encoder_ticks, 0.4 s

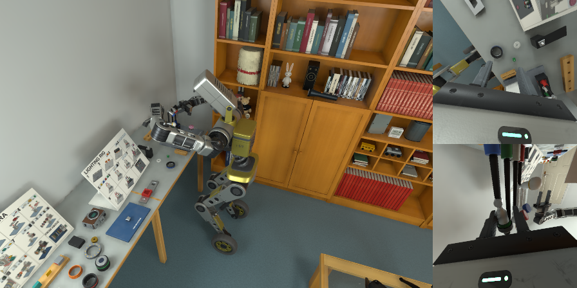R joints 70 65 -92 72 10 61 55, 536 -275 187, 39 92 0, -91 39 -18, 34. L joints 124 32 -115 98 -62 81 -73, 440 130 243, 0 0 -100, 76 -65 0, 53. Torso joints 322. Base. Camera -303 1242 1227, 25 -74 -62, -94 -34 3
2841,2784,1005,2867,2165,2747,2674,34,3458,2409,740,3163,1338,2972,1222,53,322,0,0,2048

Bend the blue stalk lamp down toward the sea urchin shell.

2778,2797,1072,2899,2139,2729,2370,34,3458,2409,740,3163,1338,2972,1222,53,322,0,0,2048
